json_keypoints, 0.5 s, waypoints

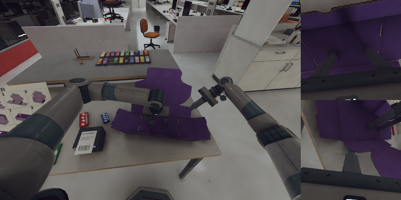R 651 -191 811, -25 67 -70, 22 74 63, 0. L 537 27 797, 21 0 -98, 1 100 0, 100. Base. Head 7 44. Camera 136 9 1383, 71 9 -70, 12 -99 0
{"right": {"points": [680.4, -271.6, 895.0, 648.8, -198.1, 804.9, 653.3, -183.3, 817.6]}, "left": {"points": [511.6, 26.8, 914.2, 538.0, 86.5, 797.0, 536.8, -33.4, 797.0]}, "base": [0.0, 0.0, 0.000], "head": [0.124, 0.776]}

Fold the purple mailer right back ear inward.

{"right": {"points": [587.1, -224.3, 925.8, 588.4, -151.6, 829.7, 588.4, -136.3, 843.5]}, "left": {"points": [510.9, 27.2, 905.4, 535.9, 87.9, 788.3, 535.9, -32.2, 787.7]}, "base": [-0.1, -0.1, 0.000]}
